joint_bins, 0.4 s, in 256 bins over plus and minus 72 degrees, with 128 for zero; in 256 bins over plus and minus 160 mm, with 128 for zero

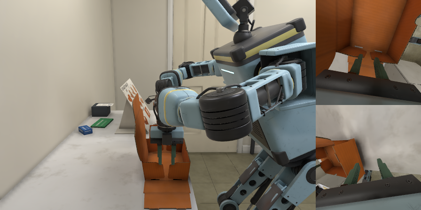R joints 104 58 -95 122 88 -58 62, 412 -171 851, 1 42 -91, -1 -91 -42, 50. L joints 105 47 -94 121 77 -83 -17, 414 190 841, 0 0 -100, -100 2 -1, 34. Torso joints 409. Base. Camera 447 951 1223, 0 -97 -23, -100 0 -1

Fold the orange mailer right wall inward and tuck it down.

121 121 132 126 127 141 130 149 128 128 128 128 128 128 128 80 128 128 128 128
